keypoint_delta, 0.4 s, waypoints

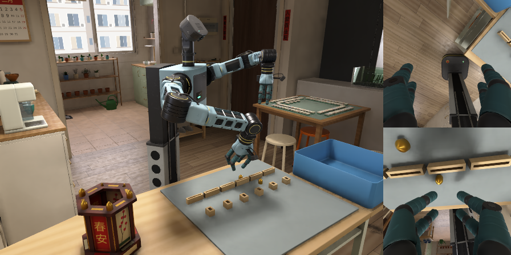R 187 536 1105, -17 93 33, -89 -1 -45, 32, tips 19 -24 131, 19 24 131, -19 24 131, -19 -25 131. L 380 329 1442, 0 100 0, -37 0 -93, 112, tips 19 66 131, 19 -66 131, -19 -66 131, -19 66 131. Base. Camera 620, 0 32 95, 100 1 0

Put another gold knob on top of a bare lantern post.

R510517515503499501497500493i500500500m500500500r500501499 L499500500500499500500500500 B500499500
